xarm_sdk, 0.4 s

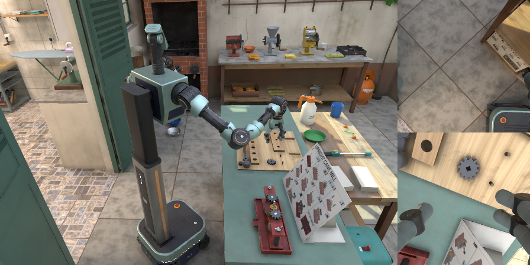R 476 -499 198, 0 0 -100, 94 -34 0, 65, tips 0 -42 145, 12 41 147, -12 40 146. L 543 489 252, 44 0 -90, 0 -100 0, 126, tips 0 75 145, 12 -74 147, -12 -74 147. Base. Camera -706 -1234 1100, 54 65 -53, 75 -66 -4
right.set_servo_cartesian([476.3, -499.3, 197.9, 180.0, -0.1, 70.3])
right.set_gripper_position(439)
right.move_thumb(0.0, -41.7, 145.3)
right.move_index(11.5, 41.2, 146.9)
right.move_middle(-11.5, 40.0, 146.3)
left.set_servo_cartesian([542.5, 489.0, 252.1, 179.8, -26.0, 0.1])
left.set_gripper_position(850)
left.move_thumb(0.0, 75.1, 145.4)
left.move_index(11.5, -74.1, 146.5)
left.move_middle(-11.5, -74.1, 146.5)
base.move(0.0, 0.0, 0.0)

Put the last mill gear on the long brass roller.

right.set_servo_cartesian([480.1, -498.3, 187.6, 180.0, -0.1, 70.3])
right.set_gripper_position(441)
right.move_thumb(0.0, -42.0, 145.3)
right.move_index(11.5, 41.0, 147.0)
right.move_middle(-11.5, 40.4, 146.3)
left.set_servo_cartesian([541.9, 487.8, 253.1, 179.9, -26.1, 0.0])
base.move(-0.1, -0.1, 0.0)
